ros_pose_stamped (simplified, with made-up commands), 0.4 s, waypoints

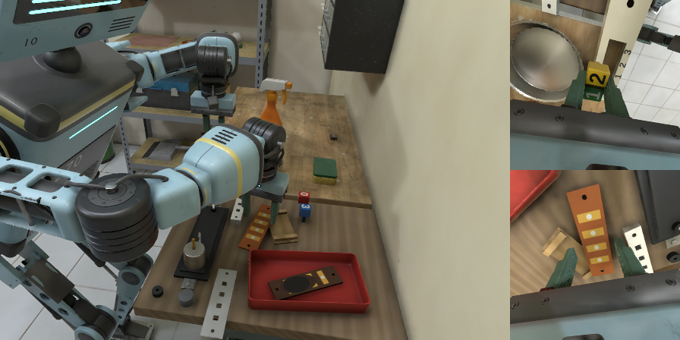R 557 2 49, 1 6 -100, -99 16 0, 56. L 379 203 127, 0 -1 -100, -100 -9 0, 27. Base. Camera 655 -587 563, -16 82 -55, 97 22 4
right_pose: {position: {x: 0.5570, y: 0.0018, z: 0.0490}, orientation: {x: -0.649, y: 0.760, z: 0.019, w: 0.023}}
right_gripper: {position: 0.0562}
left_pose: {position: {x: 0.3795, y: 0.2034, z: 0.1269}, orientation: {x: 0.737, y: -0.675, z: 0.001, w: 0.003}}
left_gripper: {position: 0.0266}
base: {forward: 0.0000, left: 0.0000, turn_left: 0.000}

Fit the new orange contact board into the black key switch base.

right_pose: {position: {x: 0.5563, y: 0.0020, z: 0.0193}, orientation: {x: -0.647, y: 0.760, z: 0.033, w: 0.039}}
left_gripper: {position: 0.0204}
